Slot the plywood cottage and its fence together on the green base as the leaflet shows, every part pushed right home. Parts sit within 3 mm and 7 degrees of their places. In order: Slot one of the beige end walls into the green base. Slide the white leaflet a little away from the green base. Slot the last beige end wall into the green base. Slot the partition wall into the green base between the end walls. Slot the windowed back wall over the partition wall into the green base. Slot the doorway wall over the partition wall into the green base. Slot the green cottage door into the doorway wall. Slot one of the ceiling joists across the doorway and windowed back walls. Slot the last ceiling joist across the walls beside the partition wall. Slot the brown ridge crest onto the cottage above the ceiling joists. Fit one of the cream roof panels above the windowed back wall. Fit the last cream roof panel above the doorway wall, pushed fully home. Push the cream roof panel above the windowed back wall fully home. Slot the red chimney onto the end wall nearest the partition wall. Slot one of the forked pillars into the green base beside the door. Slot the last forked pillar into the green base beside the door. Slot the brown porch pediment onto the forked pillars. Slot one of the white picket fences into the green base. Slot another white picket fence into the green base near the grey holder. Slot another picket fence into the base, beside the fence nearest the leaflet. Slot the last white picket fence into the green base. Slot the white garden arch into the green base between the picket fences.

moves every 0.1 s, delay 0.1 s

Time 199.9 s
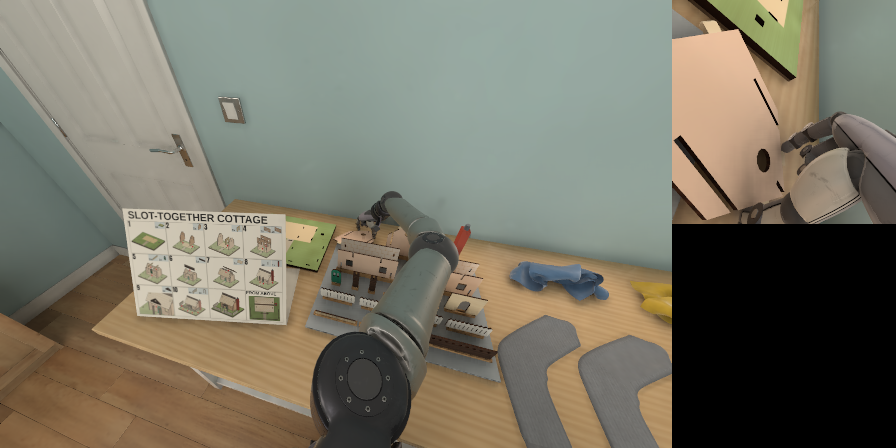C540 R528642412511599502428507569043t513502605i512578606m505537556r491534550e547579325 E425540

R500489498500498500500m500500505r500500504
R500491498500496501500t500503500i500496500m500500504r500500503
R501494496500492501500t500510500i500489500
R503497495500488502500
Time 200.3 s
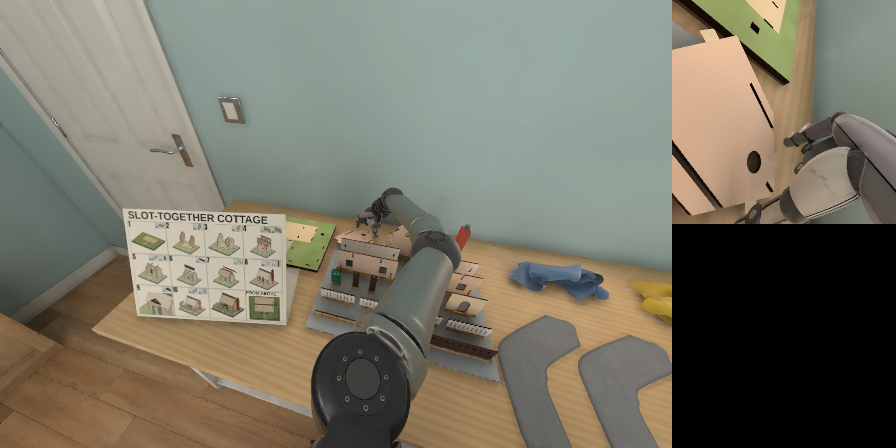C540 R529639412511599502426507567052t513496605i513583606m505537561r491534554e547577325 E425540

R504498494500485502500t500508499i500490499
R504499494500484502500t500508499i500490499
R504500493499484502500t500509500i500489500
R503500494499485502500t500510500i500495500
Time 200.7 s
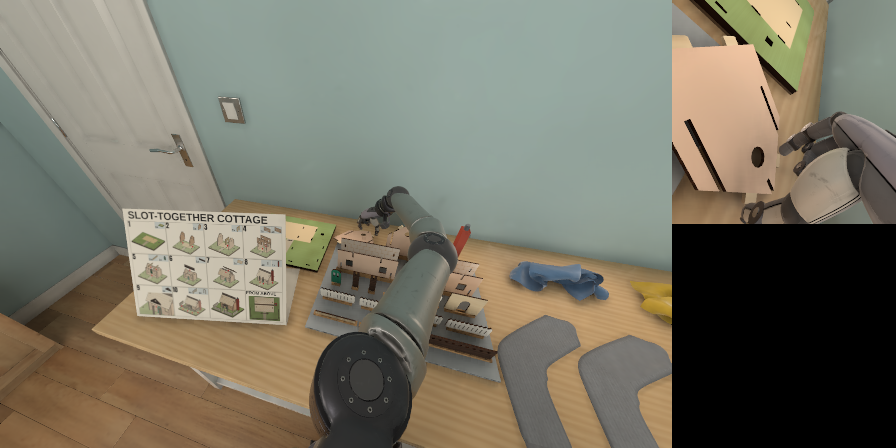C540 R530638410509600503416505555034t513507605i513569605m505537562r491534555e546580325 E425540

R503499495500488501500t500503500i500496500
R501499496500491501500t500502500i500498500
Rt500499500i500499500
Rt500506499i500494499m500500499
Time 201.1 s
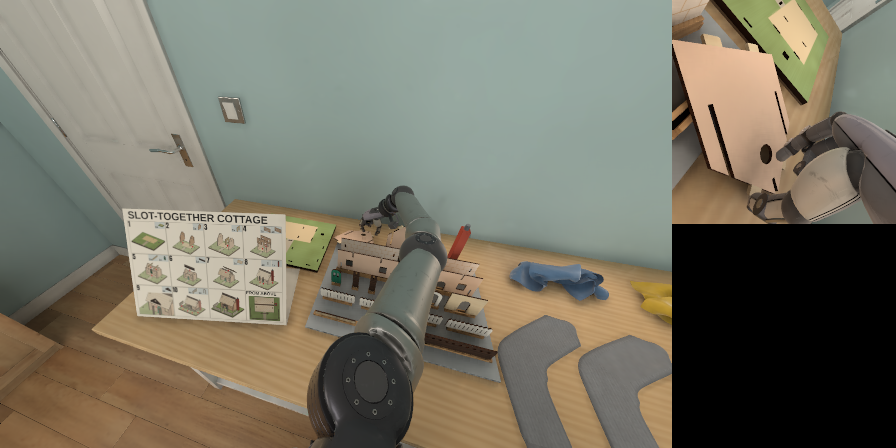C540 R531638409506600504409504541023t513514605i513563605m505537562r491534555e543581327 E425540

Rt500503500i500499500m500499500
Rt500507499i500494499m500500499
Rt500500501i500502500m500500501
Rt500499500
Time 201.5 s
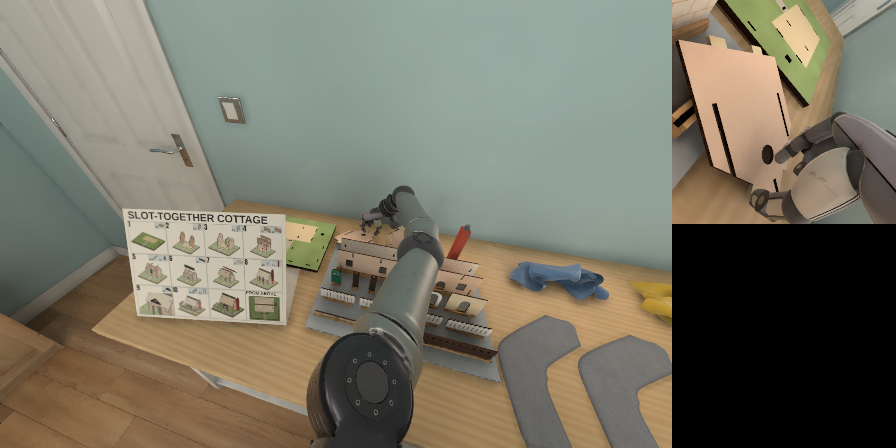C540 R531638409506600504408504540018t513518604i513560605m505536562r491534555e542581328 E425540

Ri500503501
Rt500499500
hold
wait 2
R499499498501500500500
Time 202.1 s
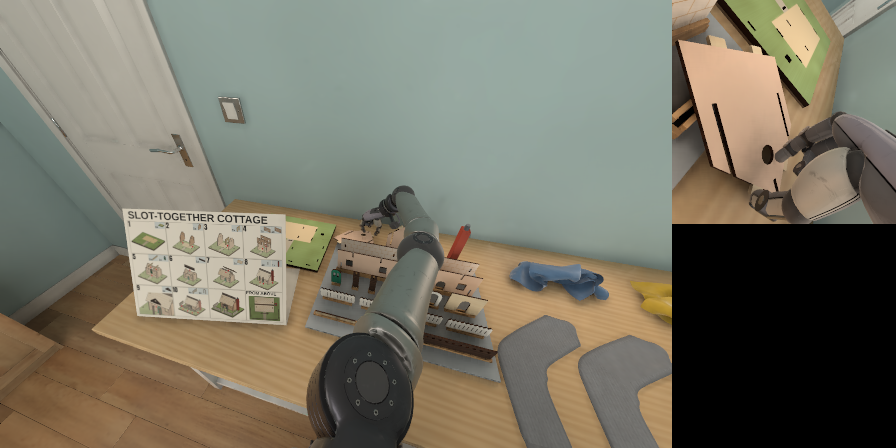C540 R531638409506600504408504540020t513517605i513562606m505536563r491534555e542581328 E425540

R498501497502500501500
R498502496502500502500
R498503496
R498504497
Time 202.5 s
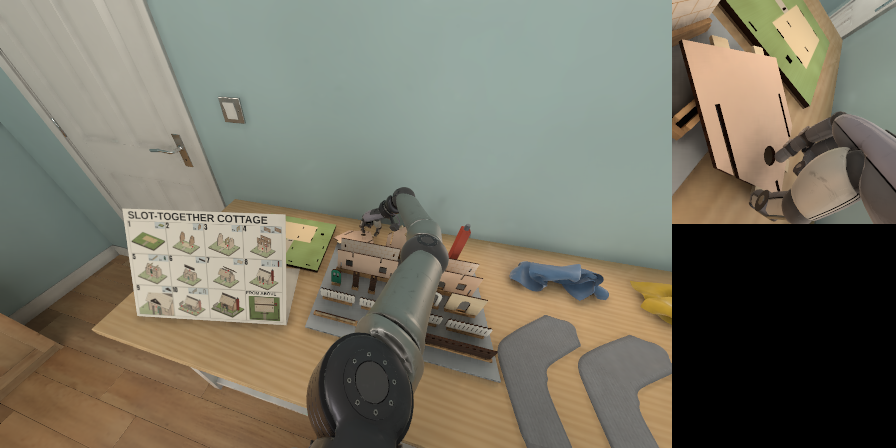C540 R531639408504600506408502540020t513517605i513562606m505536563r491534555e544582327 E425540

R498504498
R498504498
R499503498
R499503497
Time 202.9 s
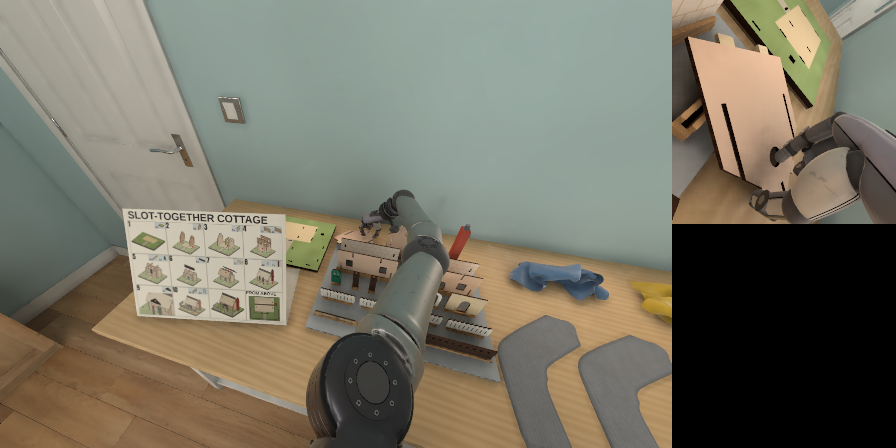C540 R531641408504600506408501540020t513517605i513562606m505536563r491534555e544583326 E425540

R499502498
R499502498
R499502498
hold
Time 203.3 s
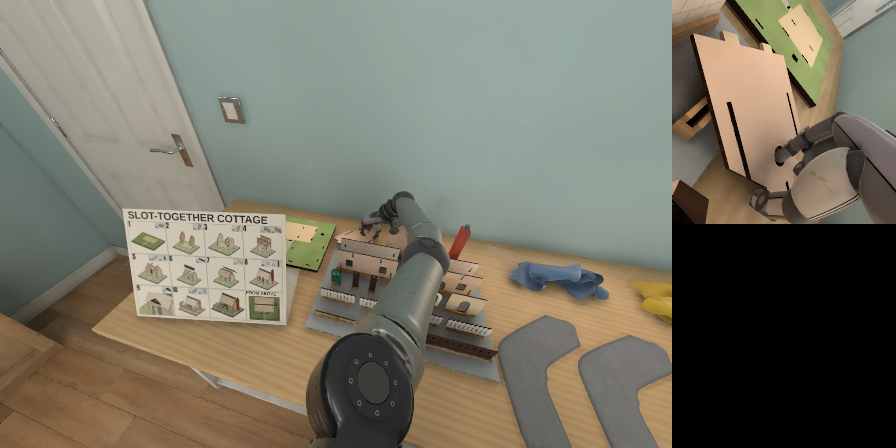C540 R531642408504600506408501540020t513517605i513562606m505536563r491534555e544583326 E425540

hold
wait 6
R498499498500501500500t500509500i500491500
Rt500504499i500497499
Rt501511498i501490498m500500498r500500499
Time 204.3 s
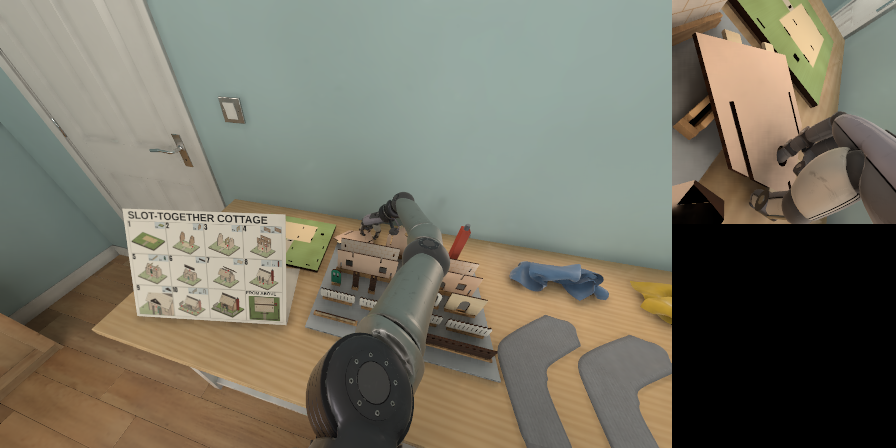C540 R531642407504600506408501540018t513518605i513561606m505536563r491534555e545583326 E425540

Rt500501499i500497499m500500499r500500501
Rt501509498i501490498m500500499r500500499
Rt501516496i502483495m500500497r500500498
Rt502521494i503479493
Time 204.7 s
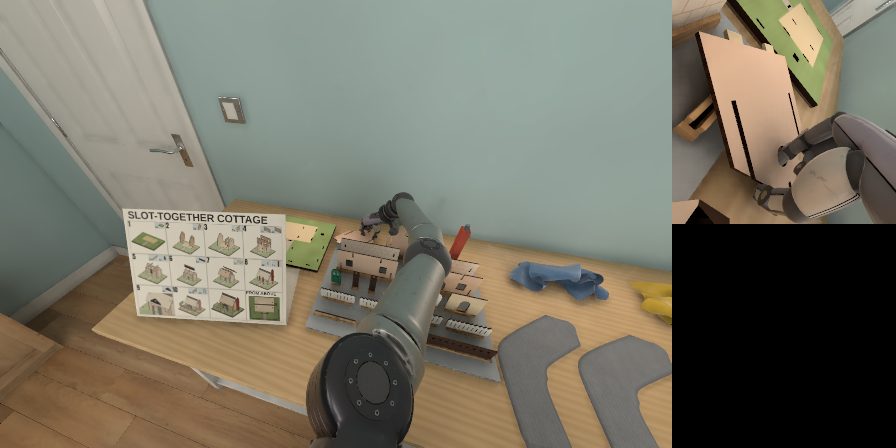C540 R531642407504600506409501540012t513522604i513556605m505537562r491534555e545583325 E425540

Rr500500498
Rt502520493m500500497r500500498
Rr500500498
Rm500500497r500500498
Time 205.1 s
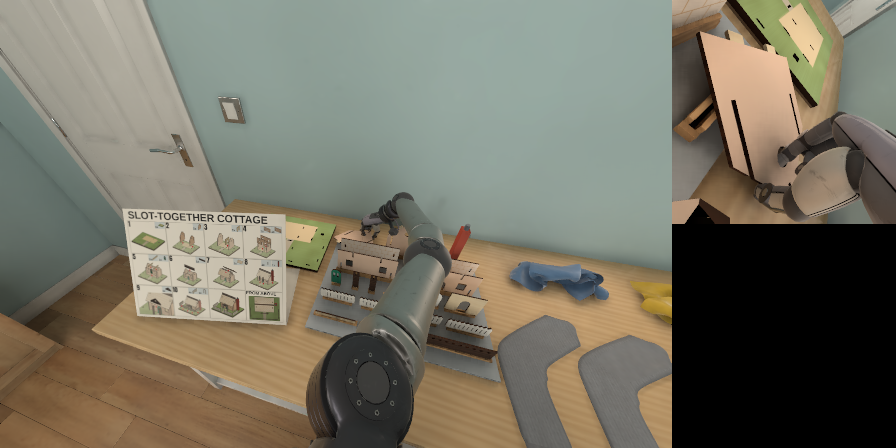C540 R531642407504600506409501540010t513523604i513554605m505537558r491534552e545583326 E425540

hold
Rm500500498r500500498
hold
R498498499m500500498r500501498
R497495500
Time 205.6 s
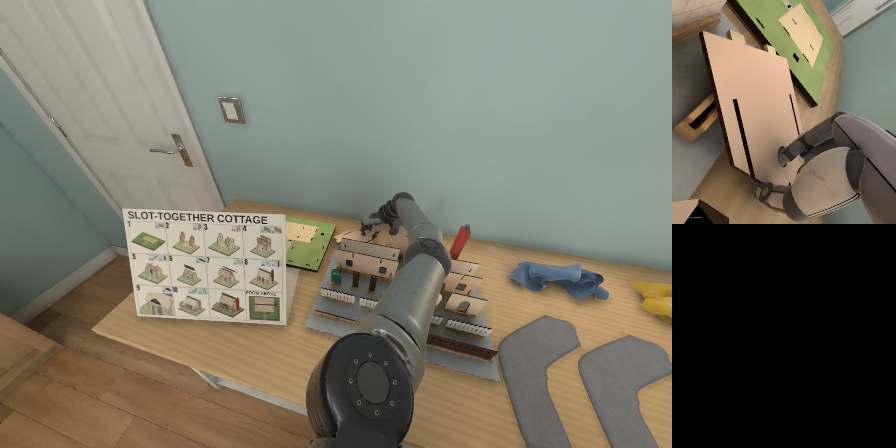C540 R531642407504600506409501540009t513524604i513555605m505537555r491534549e545583325 E425540

R496493500
R494490500m500501499r500501498
R493487500
R493484500
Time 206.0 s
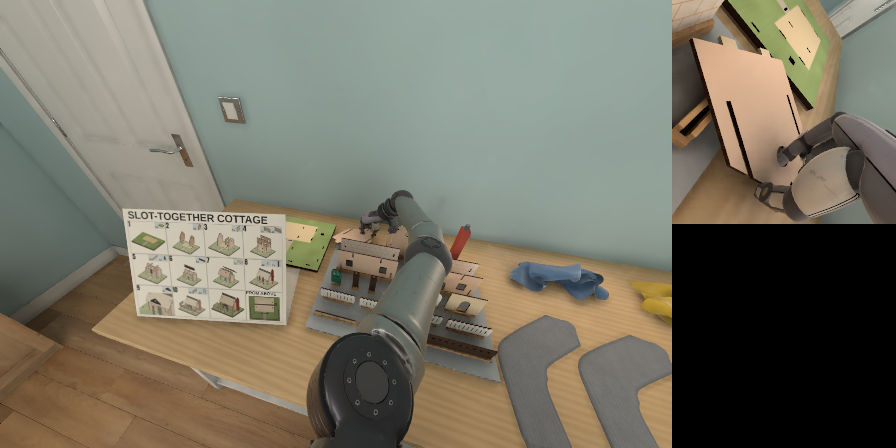C540 R529640408504600506409501540010t513524604i513555605m505537553r491535548e545582326 E425540

R494483500
R494483500500500501500
R494484500
R495486500
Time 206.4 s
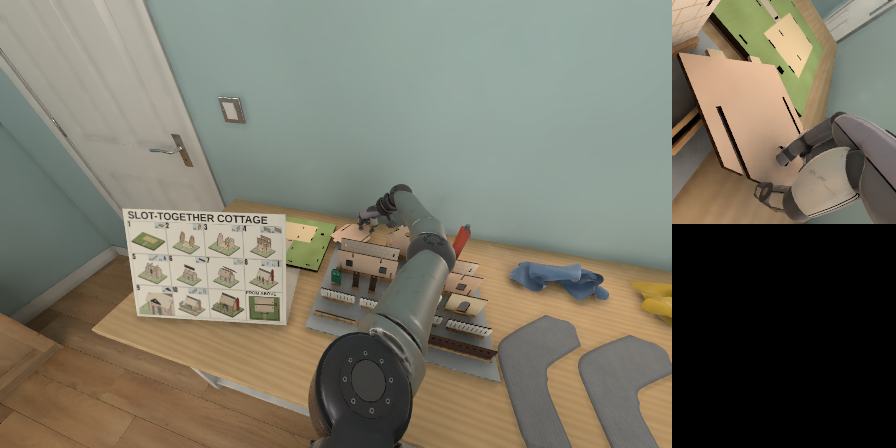C540 R528635408503600506409501540010t513524604i513555605m505538553r491536547e546580325 E425540

R496489500
hold
hold
hold
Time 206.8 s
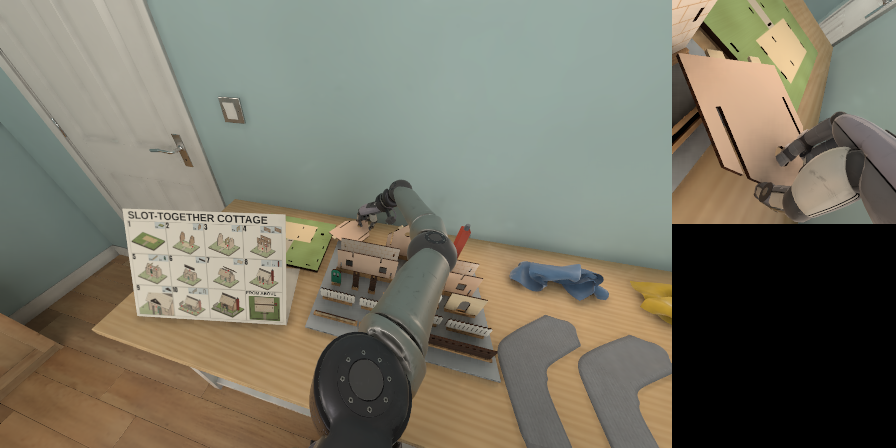C540 R527632408503600506409500540010t513524604i513555605m505538553r491536547e546578326 E425540

hold
R499494499
R499488499
R499482498
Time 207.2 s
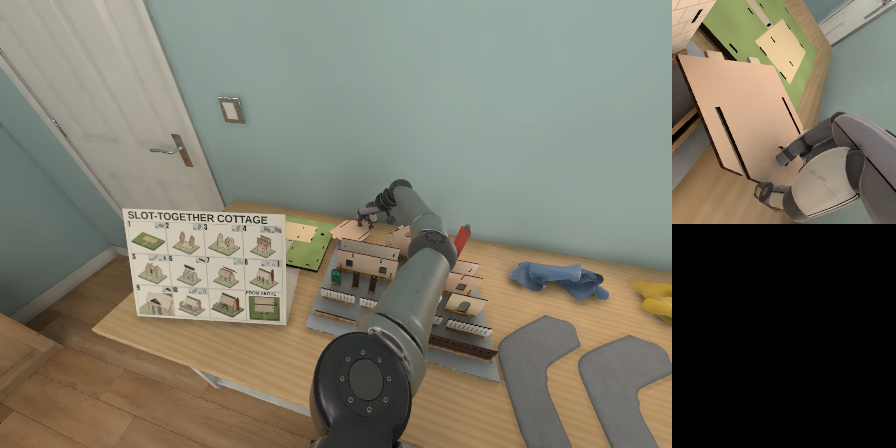C540 R527631408503600506409500540010t513524604i513555605m505538553r491536547e546578325 E425540

R499479498t501519493
R499476499
R499474499
R499472499
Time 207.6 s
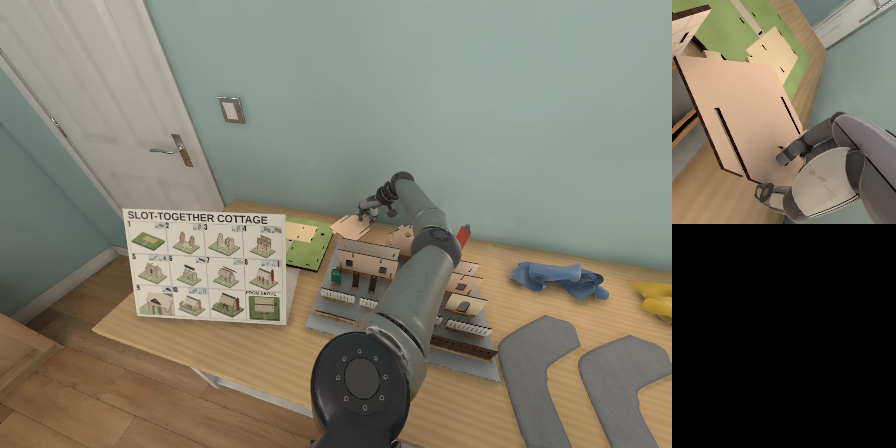C540 R527624408503600506409500540010t512524604i513555605m505538553r491536547e547576325 E425540

R499470499500501500500
R499472499500504500500
R500477500500507500500e503493498
R501482501500510500500e505496495
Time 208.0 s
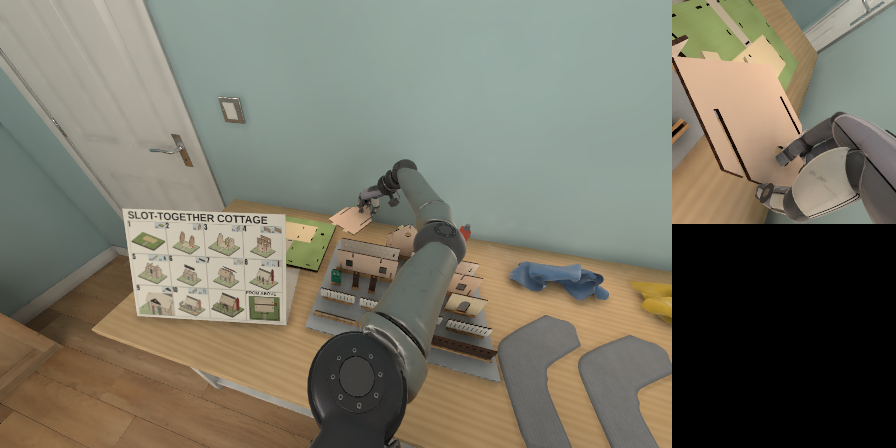C540 R527614408503600505410501543010t512524604i513555605m505538553r491536547e548572325 E425540

R501486502500512500500
R500490501501509500500
hold
hold
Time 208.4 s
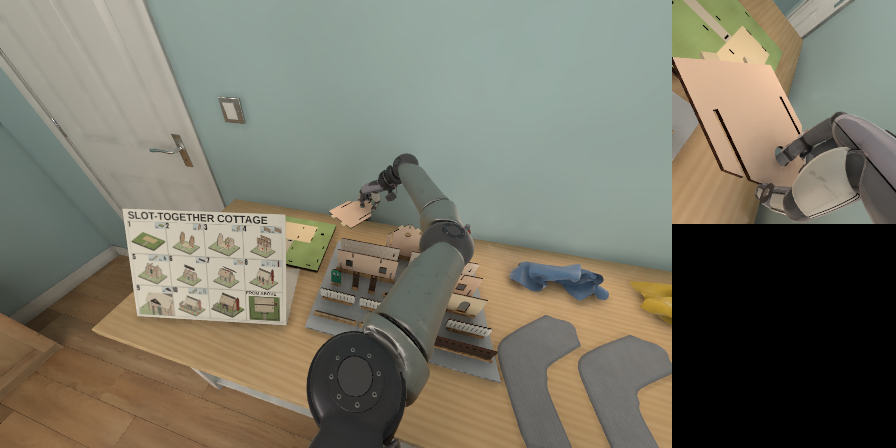C540 R527610409504600505415500553010t512524604i513555605m505538553r491536547e550570323 E425540

hold
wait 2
B500501500
B500507500
R499499499 B500519500
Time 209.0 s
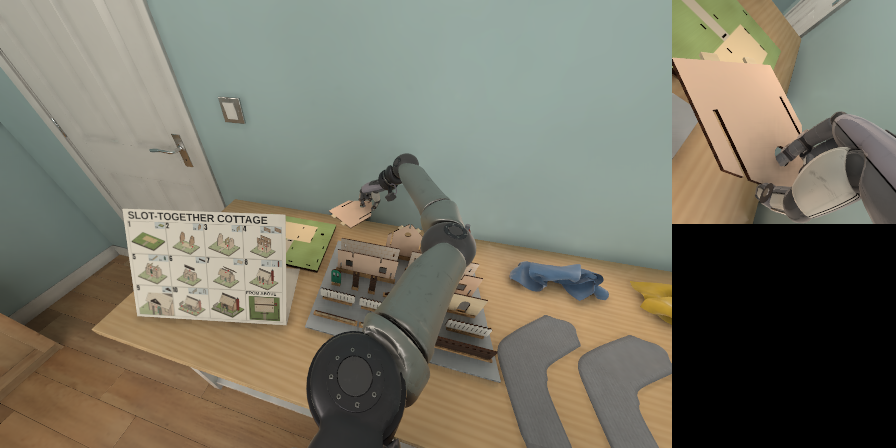C540 R527610409504600506415500553010t512524604i513555605m505538553r491536547e550570322 E425540

B499533500
B499546500
B498555500
B498560500
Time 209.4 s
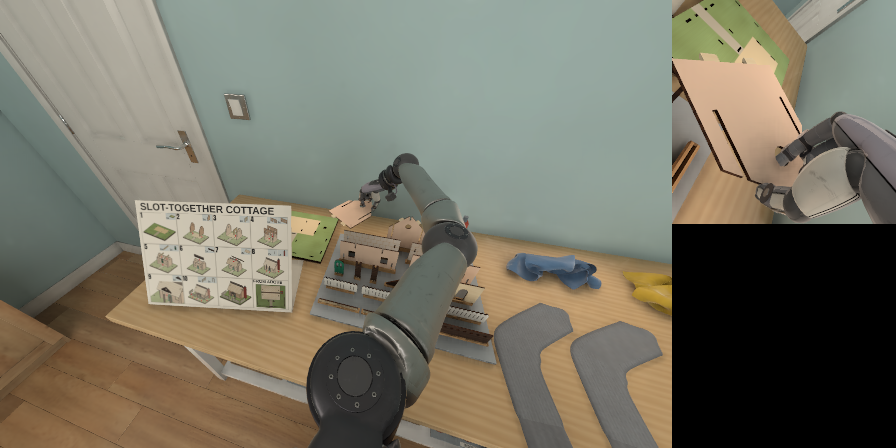C540 R527610408504600506415500553010t512524604i513555605m505538553r491536547e550570321 E425540

B499561500
B499559499
B499554499
B499546500
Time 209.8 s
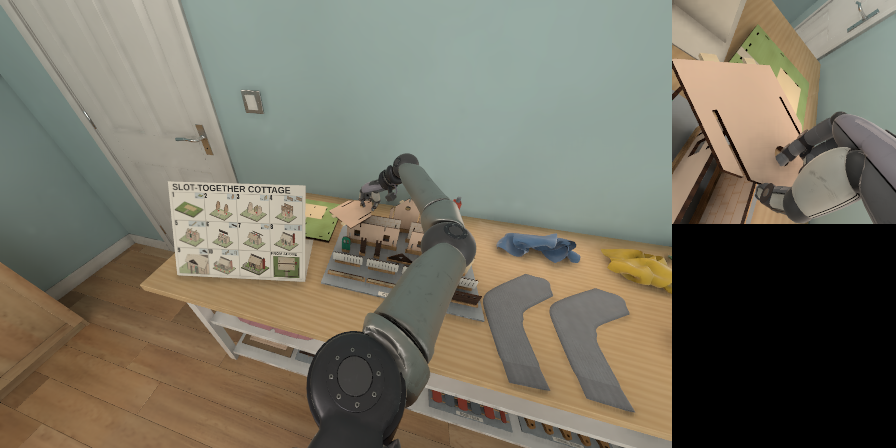C540 R527610409504600506415500553010t512524604i513555605m505538553r491536547e550570323 E425540

B499536500
B499523500
hold
hold
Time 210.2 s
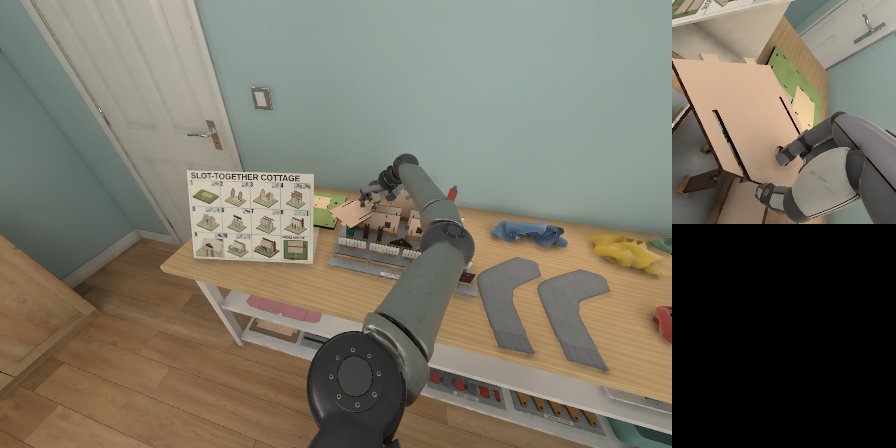C540 R528610410504600506415500553010t512524604i513555605m505538553r491536547e550570324 E425540

R500501502499500500500
hold
hold
hold
